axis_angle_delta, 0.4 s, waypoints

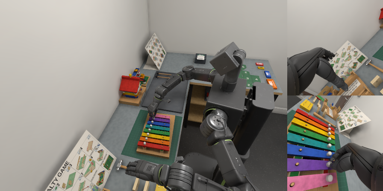R 474 21 883, 0 0 -100, 34 94 0, 3, tips 13 32 104, 20 47 105, 5 47 105, -8 34 56, -18 33 51. L 280 553 1179, 35 0 -94, -94 0 -35, 81, tips 13 10 103, 18 -89 104, 3 -90 105, -11 -90 102, -24 -88 86. Base. Camera 94 803 1845, 38 -65 -66, -89 -45 -7

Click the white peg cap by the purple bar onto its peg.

right position: 0.0 0.0 -0.9; rotation: -0.90 0.36 -0.24 0.1; gripper: 0.3; thumb: 0.0 0.0 0.1; index: -0.1 0.0 0.0; middle: 0.0 0.0 0.0; ring: 0.0 0.0 0.0; little: 0.0 0.0 0.0
left position: 0.0 0.0 0.0; rotation: 0.14 0.05 -0.99 0.2
base: 0.0 0.0 0.0
